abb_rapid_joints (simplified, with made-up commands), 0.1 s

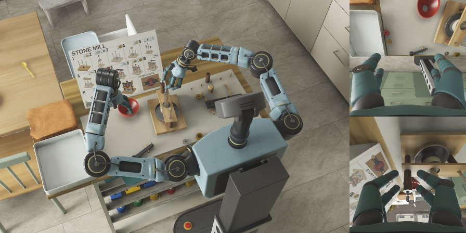R joints 104 10 -107 66 -56 60 54, 561 65 158, 6 45 -89, -99 13 0, 35, tips 19 -26 131, 19 26 131, -19 26 131, -19 -26 131. L joints 123 73 -92 104 -72 115 -56, 402 361 299, 0 -1 -100, 0 -100 1, 108, tips 19 62 131, 19 -62 131, -19 -62 131, -19 62 131. Torso joints 715. Base. Camera -531 489 1649, 51 -21 -83, -38 -93 1
T_ROB_R: MoveAbsJ [104.3,10.4,-107.1,65.7,-55.8,60.1,54.4], v10, fine, tool0;
T_ROB_R: g_MoveTo 35.4;
T_ROB_R: Set_thumb [18.5,-25.7,131.0];
T_ROB_R: Set_index [18.6,25.9,131.0];
T_ROB_R: Set_middle [-18.6,26.2,130.9];
T_ROB_R: Set_ring [-18.6,-26.0,131.1];
T_ROB_L: MoveAbsJ [123.2,73.3,-92.4,103.8,-72.4,115.4,-55.5], v10, fine, tool0;
T_ROB_L: g_MoveTo 107.8;
T_ROB_L: Set_thumb [18.6,61.8,131.2];
T_ROB_L: Set_index [18.6,-62.2,131.2];
T_ROB_L: Set_middle [-18.6,-62.3,131.3];
T_ROB_L: Set_ring [-18.6,62.1,131.1];
Set_torso [715.5];
Set_base [0.0,0.0,0.0];

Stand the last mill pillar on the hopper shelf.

T_ROB_R: MoveAbsJ [105.6,16.1,-107.3,70.3,-55.9,60.7,53.8], v300, fine, tool0;
T_ROB_R: g_MoveTo 35.8;
T_ROB_R: Set_thumb [18.5,-25.1,131.2];
T_ROB_R: Set_middle [-18.6,26.3,130.9];
T_ROB_R: Set_ring [-18.6,-26.1,131.0];
T_ROB_L: g_MoveTo 107.4;
T_ROB_L: Set_thumb [18.6,61.5,131.0];
